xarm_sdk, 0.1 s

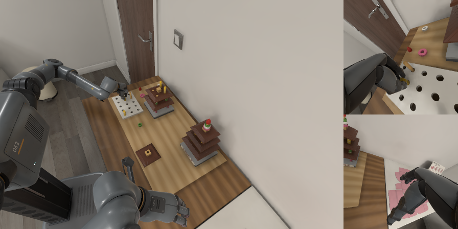R 561 -340 1095, 0 -1 -100, 96 -30 1, 96, tips 17 -13 122, 29 106 123, 6 107 125, -18 107 121. L 455 411 858, 0 2 -100, -35 -94 -2, 8, tips 17 -32 124, 25 -59 125, 6 -55 125, -13 -40 66. Base. Camera 530 -440 1664, 19 61 -77, 97 -24 5
right.set_servo_cartesian([561.0, -340.3, 1094.9, 179.7, 0.5, 72.8])
right.set_gripper_position(850)
right.move_thumb(16.9, -12.7, 121.9)
right.move_index(29.1, 106.0, 123.5)
right.move_middle(5.6, 107.0, 124.6)
right.move_ring(-18.0, 106.8, 121.1)
left.set_servo_cartesian([454.9, 411.4, 857.9, -179.0, 0.1, -20.5])
left.set_gripper_position(71)
left.move_thumb(16.9, -32.2, 124.0)
left.move_index(24.5, -58.5, 125.0)
left.move_middle(5.6, -55.0, 125.0)
left.move_ring(-13.1, -40.1, 66.3)
base.move(0.0, 0.0, 0.0)

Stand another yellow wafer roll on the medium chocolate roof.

right.set_servo_cartesian([561.2, -340.3, 1094.8, 179.7, 0.5, 72.8])
left.set_servo_cartesian([456.0, 411.4, 869.7, -179.0, 0.1, -20.5])
left.set_gripper_position(0)
left.move_thumb(16.9, -39.2, 122.0)
left.move_index(24.5, -54.5, 124.0)
left.move_middle(5.6, -54.0, 124.0)
left.move_ring(-13.1, -40.2, 65.3)
